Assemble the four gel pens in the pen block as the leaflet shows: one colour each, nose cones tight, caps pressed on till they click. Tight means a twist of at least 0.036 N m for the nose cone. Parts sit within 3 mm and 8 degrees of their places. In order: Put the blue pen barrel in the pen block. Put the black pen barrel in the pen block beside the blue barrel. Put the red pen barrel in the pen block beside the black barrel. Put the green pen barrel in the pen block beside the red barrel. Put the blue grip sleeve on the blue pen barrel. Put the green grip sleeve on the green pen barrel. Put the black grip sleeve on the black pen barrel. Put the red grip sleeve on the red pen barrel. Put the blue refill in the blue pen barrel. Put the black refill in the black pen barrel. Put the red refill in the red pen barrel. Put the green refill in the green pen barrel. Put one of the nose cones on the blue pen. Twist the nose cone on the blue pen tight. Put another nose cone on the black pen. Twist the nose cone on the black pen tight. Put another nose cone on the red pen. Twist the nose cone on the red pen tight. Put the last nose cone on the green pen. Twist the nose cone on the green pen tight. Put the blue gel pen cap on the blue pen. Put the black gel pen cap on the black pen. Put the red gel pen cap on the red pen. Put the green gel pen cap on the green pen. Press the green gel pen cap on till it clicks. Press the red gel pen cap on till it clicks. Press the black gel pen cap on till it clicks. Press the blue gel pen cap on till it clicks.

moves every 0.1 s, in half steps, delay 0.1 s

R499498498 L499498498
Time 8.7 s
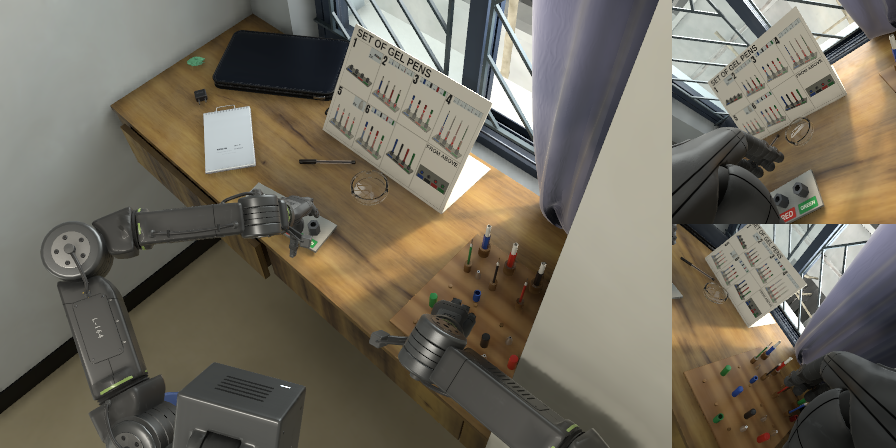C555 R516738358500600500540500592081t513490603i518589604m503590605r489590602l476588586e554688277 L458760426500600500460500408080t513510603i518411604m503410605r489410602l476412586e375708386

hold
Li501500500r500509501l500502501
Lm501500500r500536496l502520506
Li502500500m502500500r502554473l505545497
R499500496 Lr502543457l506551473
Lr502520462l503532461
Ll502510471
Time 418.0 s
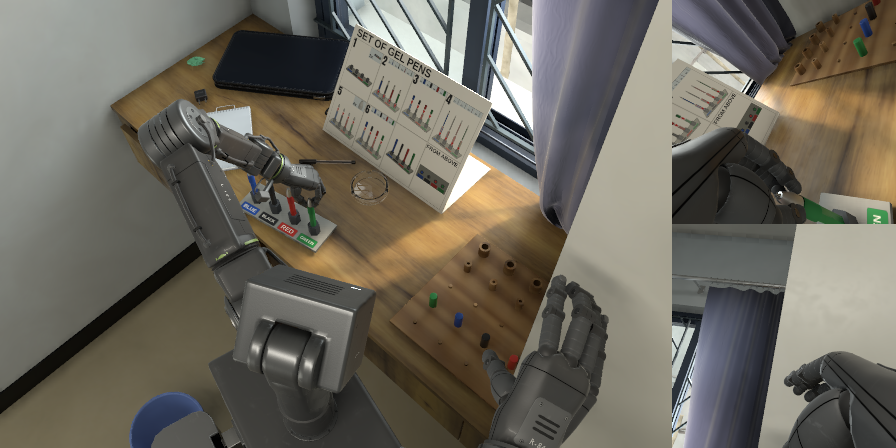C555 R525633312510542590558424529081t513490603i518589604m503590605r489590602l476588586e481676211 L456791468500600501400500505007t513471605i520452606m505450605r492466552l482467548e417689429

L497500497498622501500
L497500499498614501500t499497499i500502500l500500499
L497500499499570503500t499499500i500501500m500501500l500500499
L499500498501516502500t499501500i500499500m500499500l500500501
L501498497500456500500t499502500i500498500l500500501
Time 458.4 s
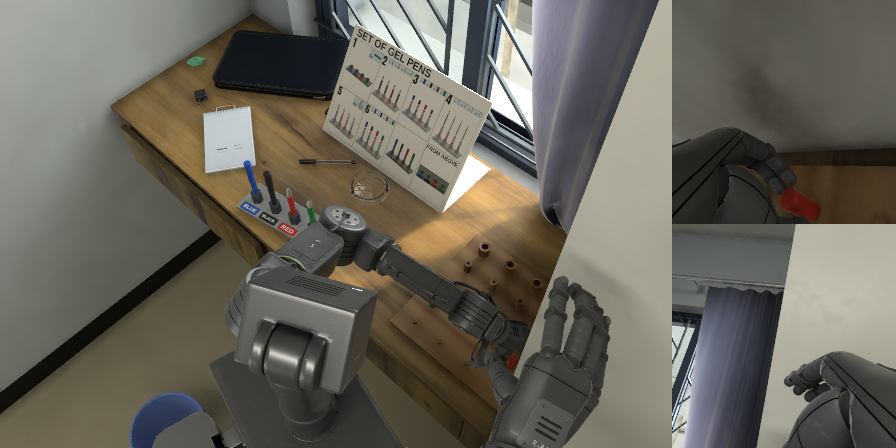C555 R526633312510542590558424529081t513490603i518589604m503590605r489590602l476588586e481676211 L559812378500600500400500505026t512481605i520441606m505441606r492466555l482467550e474760423

hold
Lt501497500i500503500m500504500
Lt501494500i500506500m500506500
Lm500506500
Lt500495500i500506500m500506500
Lt500495500i500506500m500506500
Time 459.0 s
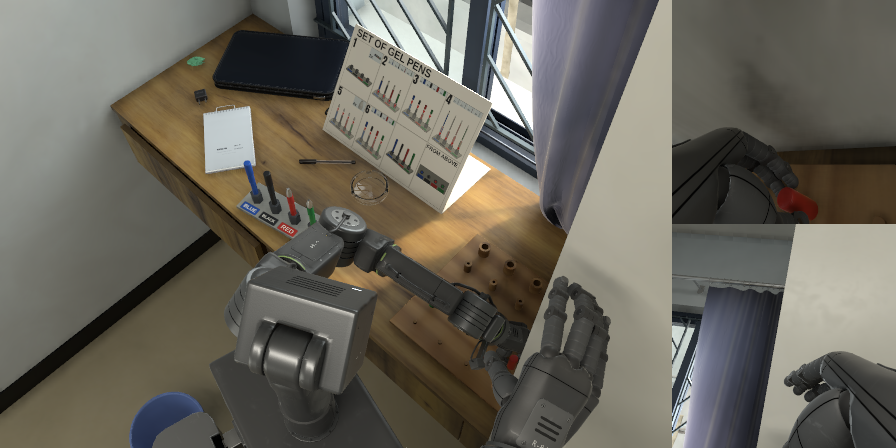C555 R526633312510542590558424529081t513490603i518589604m503590605r489590602l476588586e481676211 L559812378500600500400500505016t513475605i520447606m505447606r492466555l482467550e474760423

Li500506500m500506500
Lt500500499m500501499
Lt500496499i500502499m500503498
L498500501r499500499l500500499
Li500500499
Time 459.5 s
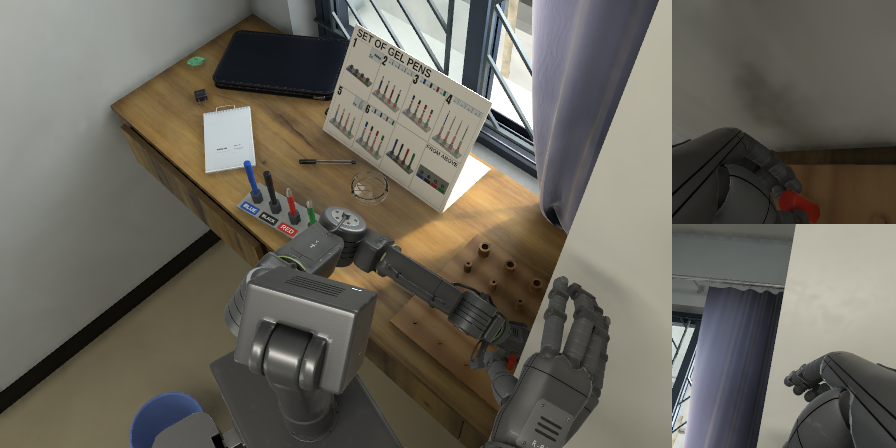C555 R526633312510542590558424529081t513490603i518589604m503590605r489590602l476588586e481676211 L559812378500600500400500505012t513476605i520451606m506450606r492466555l482467550e474760423

Lr500500498l500500498
hold
hold
L497482499
L496464501
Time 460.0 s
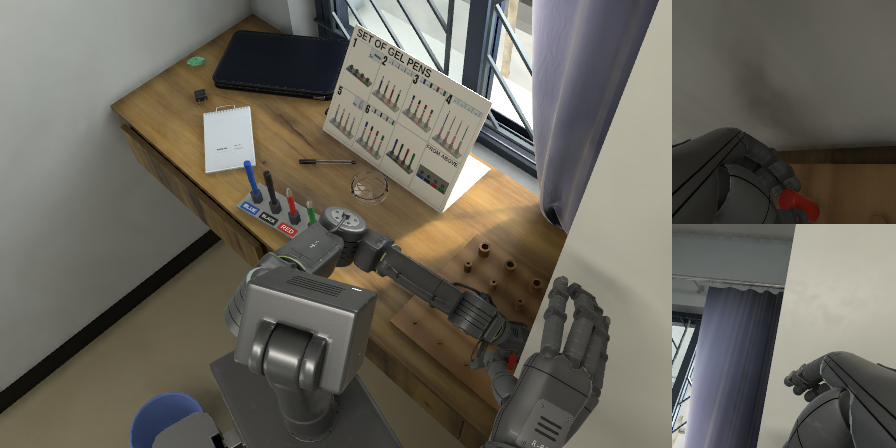C555 R526633312510542590558424529081t513490603i518589604m503590605r489590602l476588586e481676211 L559812379500600500400500505012t513475605i520450605m506450606r492467553l482467548e474760423

L481442513498498501500
L464432530498496501500
L438432552500490500500e441454547
L415442569500486500500e415448552
L400452583501480502500
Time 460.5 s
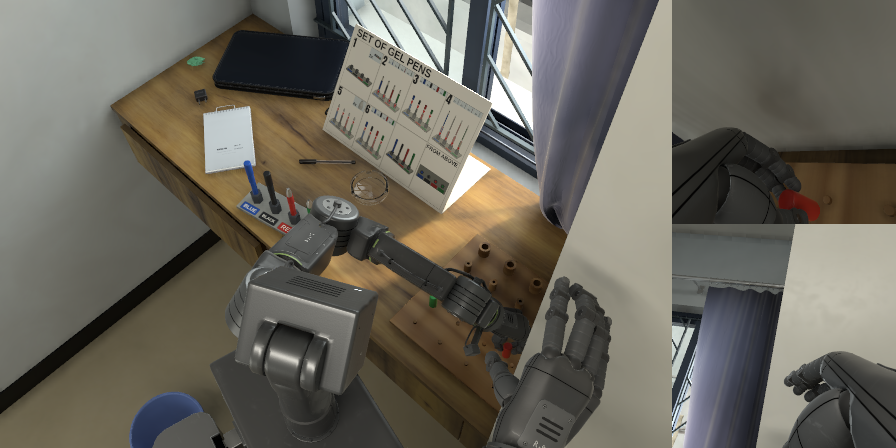C555 R526633312510542590558424529081t513490603i518589604m503590605r489590602l476588586e481676211 L555802383500600500400500503012t513475605i520450605m506450606r492467553l482467548e470755428

L394460590501478502500
L392466590501476502500
L391468591500474500500
L391468591500474500500
L391468591500474500500
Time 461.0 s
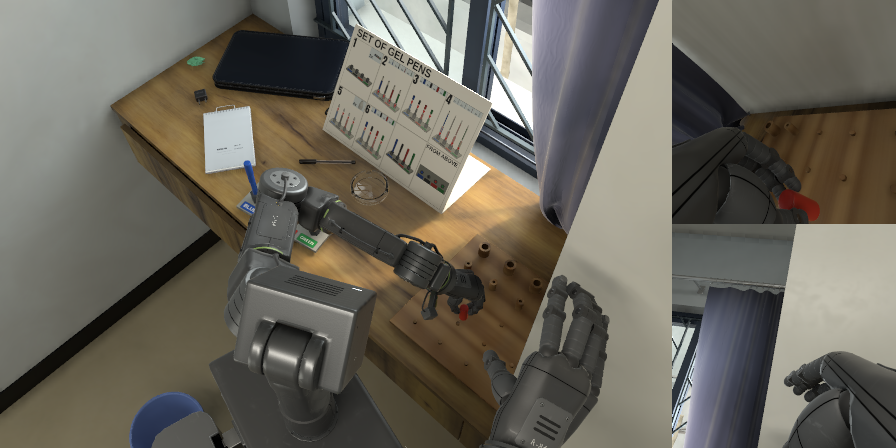C555 R526633312510542590558424529081t513490603i518589604m503590605r489590602l476588586e481676211 L531793403500600500401500485012t513475605i520450605m506450606r492467553l482467548e440740438

L391468591501474502500
L392468590499474503500
L392468590501474502500
L394468590501474502500
L394468588501476502500
